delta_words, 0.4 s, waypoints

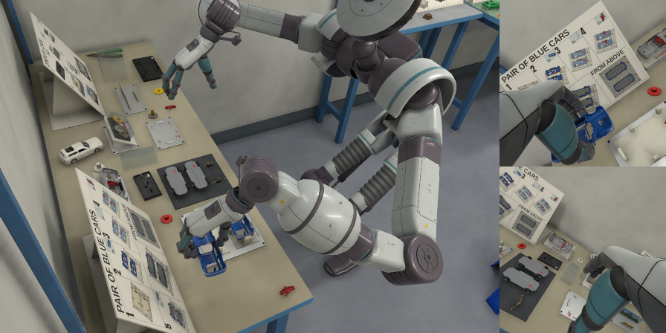R -144 758 1117, 0 100 0, -90 0 -44, 119, tips 21 -14 152, 30 130 154, 6 130 155. L -62 868 601, -1 100 0, 93 1 37, 51, tips 22 -22 153, 34 -93 155, 10 -93 154. Base. Camera 998, 4 70 71, 100 -5 0

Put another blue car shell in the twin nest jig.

R right 0 tipaway 0 L left 11 down 10 away 116 ccw 4 close 15t501487498i499506499m500507498 B500500500
